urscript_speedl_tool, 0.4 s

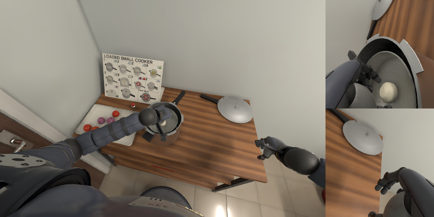R 451 595 203, 0 100 -1, 51 1 86, 42, tips 14 18 124, 24 75 126, 7 76 125, -10 40 66, -21 39 59. L -3 617 385, -19 94 28, -82 0 -57, 31, tips 15 -15 125, 15 -79 126, 7 -43 74, -10 -40 66, -21 -39 59. Base. Camera 727, 0 80 61, 100 0 0

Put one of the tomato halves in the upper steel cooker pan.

speedl(in_tool([0.000, 0.000, 0.000, 0.00, 0.00, 0.00]), a=5) # right
rq_move(143) # right
set_thumb([0.000, 0.000, 0.000]) # right
set_index([0.000, 0.000, 0.000]) # right
set_middle([0.000, 0.000, 0.000]) # right
set_ring([0.000, 0.000, 0.000]) # right
set_little([0.000, 0.000, 0.000]) # right
speedl(in_tool([-0.106, 0.036, -0.148, 0.05, 0.03, 0.10]), a=5) # left
rq_move(154) # left
set_thumb([0.001, 0.008, 0.000]) # left
set_index([0.000, -0.012, 0.000]) # left
set_middle([0.000, 0.000, 0.000]) # left
set_ring([0.000, 0.000, 0.000]) # left
set_little([0.000, 0.000, 0.000]) # left
set_base([0.000, 0.000, 0.000])
